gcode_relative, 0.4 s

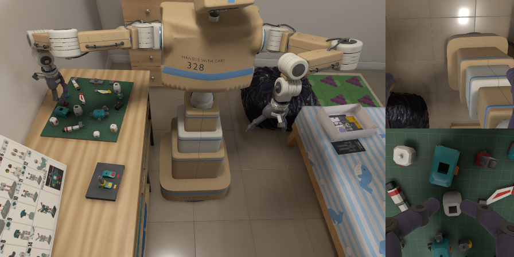R 74 -678 898, 1 0 -100, -99 12 -1, 23, tips 0 -20 146, 0 19 146. L 345 219 997, 0 0 -100, 0 -100 0, 126, tips 0 75 146, 0 -74 147. Base. Camera 943 -171 1784, -61 9 -79, 6 100 7

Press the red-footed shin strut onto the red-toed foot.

T1 G91 G1 X-55.1 Y-30.8 Z-19.8 A0.3 B-0.2 C-8.4 S23.3
T2 G91 G1 X-0.4 Y-0.2 Z0.1
